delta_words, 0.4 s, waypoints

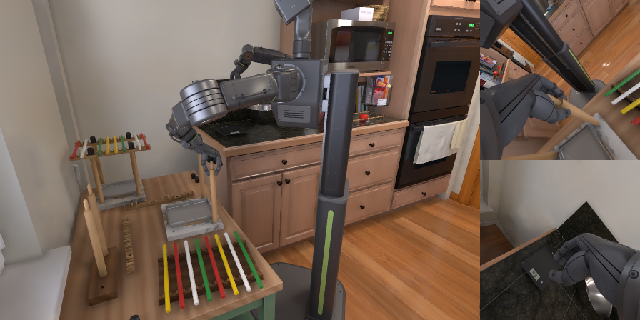R -29 142 1620, 0 100 0, -64 0 76, 18, tips 13 24 104, 20 55 105, 5 55 105, -9 34 55, -18 33 50. L -109 380 904, 2 100 -3, -96 1 -27, 13, tips 14 -26 105, 20 -52 105, 5 -52 105, -8 -36 47, -18 -35 43. Base. Camera 614, -1 35 94, 100 2 0

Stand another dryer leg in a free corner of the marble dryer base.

R away 1 open 1t500500500i499501501r500500500l500500500 L left 1 up 18 away 1 tipaway 0 open 6t500503500i499496500m500496500r500501501l500500500 B500500500
